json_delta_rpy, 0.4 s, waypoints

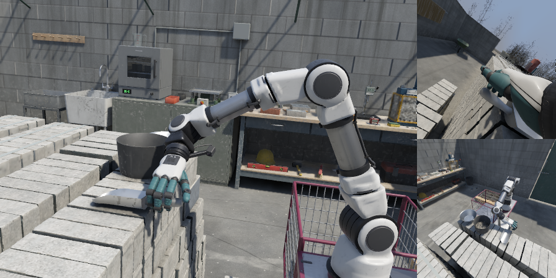R 493 -608 1108, 34 1 -94, 94 0 34, 0, tips 64 96 79, 23 81 105, 4 84 111, -13 78 106. Camera 1179 -399 1481, -95 -17 -26, -20 98 7

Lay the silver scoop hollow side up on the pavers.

{"arm": {"position": {"x": -15.9, "y": -0.1, "z": -23.5}, "rotation": {"roll": -0.1, "pitch": 0.1, "yaw": 0.0}, "thumb": {"thumb_x": 0.5, "thumb_y": 0.0, "thumb_z": 0.0}, "index": {"index_x": 0.0, "index_y": -0.1, "index_z": 0.0}, "middle": {"middle_x": 0.0, "middle_y": -0.2, "middle_z": -0.1}, "ring": {"ring_x": -0.2, "ring_y": 0.3, "ring_z": 0.2}}}
